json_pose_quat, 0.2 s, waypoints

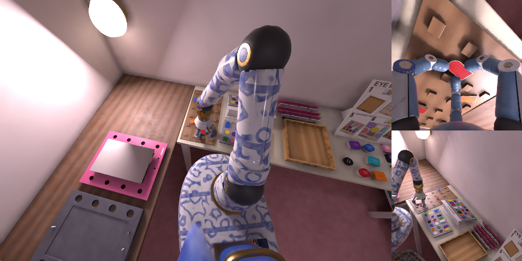R 392 70 6, 0 -1 -100, 23 97 -1, 28, tips 0 -23 132, 20 11 132, -18 8 132. Base. Camera 6 145 720, 49 -4 -87, -9 -100 0
{"arm": {"position": [0.392, 0.070, 0.006], "rotation": [0.002, 0.114, 0.993, -0.003], "gripper": 0.028, "thumb": [0.000, -0.023, 0.132], "index": [0.020, 0.011, 0.132], "middle": [-0.018, 0.008, 0.132]}, "base": [0.000, 0.000, 0.000]}

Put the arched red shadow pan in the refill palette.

{"arm": {"position": [0.392, 0.070, 0.015], "gripper": 0.013, "thumb": [0.000, -0.020, 0.130], "index": [0.012, 0.007, 0.129], "middle": [-0.012, 0.007, 0.129]}}
